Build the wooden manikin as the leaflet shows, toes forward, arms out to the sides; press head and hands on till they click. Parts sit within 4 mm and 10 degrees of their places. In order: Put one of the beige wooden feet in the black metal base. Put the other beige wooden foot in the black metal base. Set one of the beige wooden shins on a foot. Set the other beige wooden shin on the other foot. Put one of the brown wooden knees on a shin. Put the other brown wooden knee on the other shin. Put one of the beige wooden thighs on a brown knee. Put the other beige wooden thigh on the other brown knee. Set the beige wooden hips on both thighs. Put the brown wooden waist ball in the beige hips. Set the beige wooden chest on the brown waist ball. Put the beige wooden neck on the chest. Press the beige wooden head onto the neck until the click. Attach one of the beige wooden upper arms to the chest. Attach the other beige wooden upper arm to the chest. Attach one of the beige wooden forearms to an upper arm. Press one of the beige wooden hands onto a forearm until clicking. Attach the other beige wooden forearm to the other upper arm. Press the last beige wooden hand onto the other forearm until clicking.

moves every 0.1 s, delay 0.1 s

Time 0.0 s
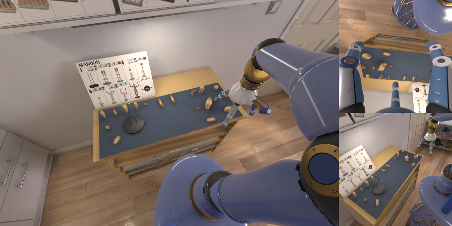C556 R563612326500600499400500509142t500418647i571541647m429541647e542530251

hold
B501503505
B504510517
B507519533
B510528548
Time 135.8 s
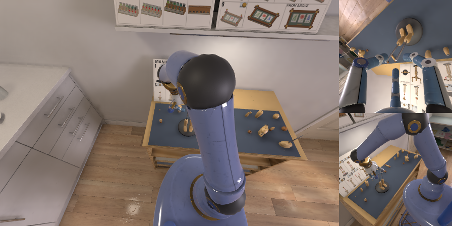C556 R526640355544590497459523588040t500472647i524514647m476514647e516540290

R514492517498495506500
R519511523498494509500
R522529528498493511500
R525540532498491513500
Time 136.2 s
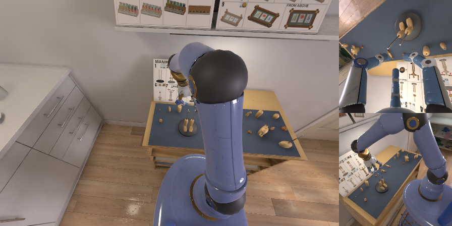C556 R533643364533594497449520583040t500472647i524514647m476514647e521542297

R527546533498490514500
R527549533499490514500
R526550532500490513500
R524548529501491512500
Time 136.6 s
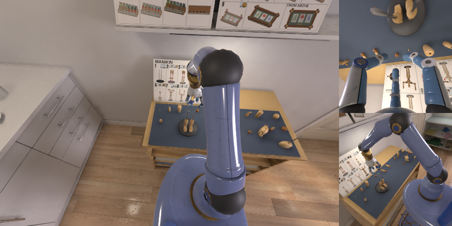C556 R543664378514599497434512574040t500472647i524514647m476514647e531553314

R520544524502493511500
R515538518502495509500
R511531513502496506500
R506523508
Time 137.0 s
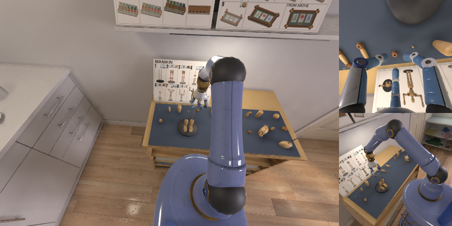C556 R550680386502600498427503569040t500472647i524514647m476514647e541565325

R503515503501499501500
R500507501
R500502500
hold
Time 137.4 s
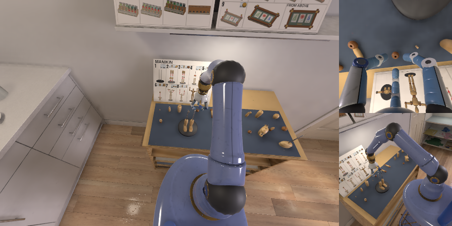C556 R550685387501600499427502568040t500472647i524514647m476514647e543567327

hold
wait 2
R500502500
R500505500500500501500
R500510499
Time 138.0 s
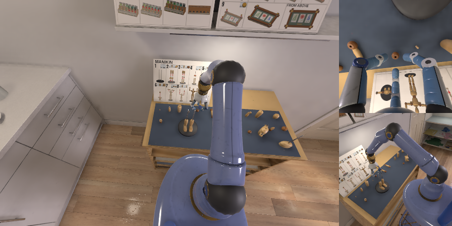C556 R550686387501600499427501568040t500472647i524514647m476514647e543568327

R500514499
R500516499500499500500
R501514500
R501510500
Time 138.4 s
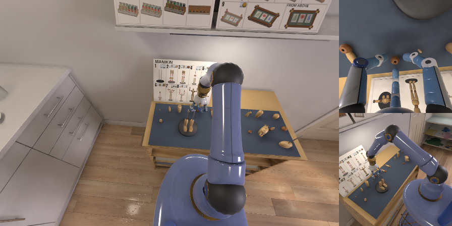C556 R550692387500600499426501567040t500472647i524514647m476514647e544572330

R500505500
hold
hold
R500500499t500506500i496497500m504497500
R500499499
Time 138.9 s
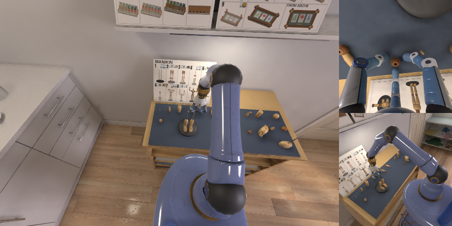C556 R550693387501600499426501567040t500472647i524514647m476514647e544572330

Rt500506500i496497500m505497500
Rt500506500i495498500m505497500
Rt500506500i495498500m505497500
Rt500506500i495498500m505497500
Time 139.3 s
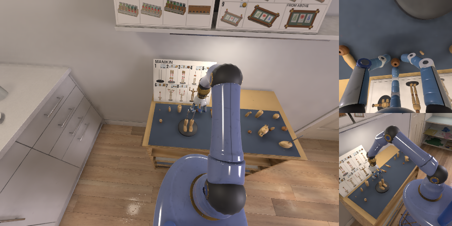C556 R550693386500600499426501567026t500480647i519511647m481511647e544572330

Rt500506500i495497500m505497500
Rt500506500i495497500m505497500
Rt500502499i497498499m503498499
Rt500505497i493496496m507496496
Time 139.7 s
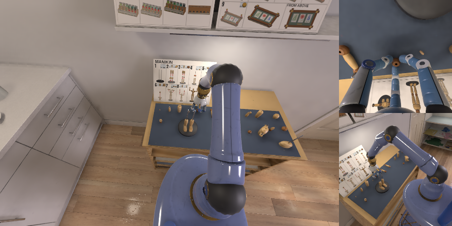C556 R550692387500600499426501567018t500485648i515509648m484509648e544572330

Rt500506496i492495495m508495495
Ri493496496
Rm507496496
R500498500
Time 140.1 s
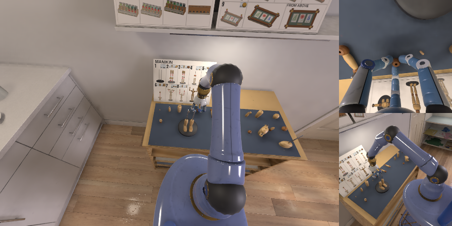C556 R550693386500600499426501567017t500485647i515509647m485508647e544572330

R500495500
R500491500e496495497
R500487500
R499479500
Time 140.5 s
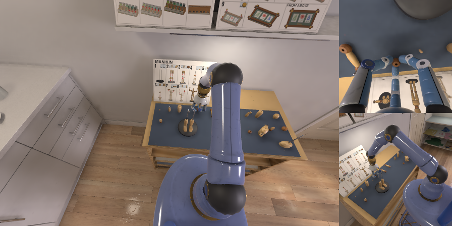C556 R550689386500600499426501567017t500485647i515509647m485509646e543570328

R500470500
R500461499
R498455498
R494452493
